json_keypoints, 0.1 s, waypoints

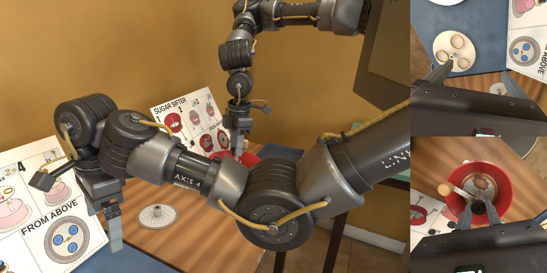R 409 -240 167, 0 0 -100, -41 91 0, 31. L 633 170 176, 0 0 -100, 73 -68 0, 110. Base. Camera 391 555 528, 13 -92 -38, -99 -15 2
{"right": {"points": [408.9, -239.8, 286.5, 419.3, -263.3, 166.6, 398.3, -217.0, 166.5]}, "left": {"points": [633.4, 170.5, 296.5, 680.5, 125.9, 176.4, 585.7, 214.9, 176.6]}, "base": [0.0, 0.0, 0.000]}

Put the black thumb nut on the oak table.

{"right": {"points": [409.5, -240.8, 288.2, 419.3, -242.7, 168.2, 398.7, -237.8, 168.3]}, "left": {"points": [633.3, 170.7, 296.5, 680.5, 126.1, 176.4, 585.7, 215.1, 176.5]}}
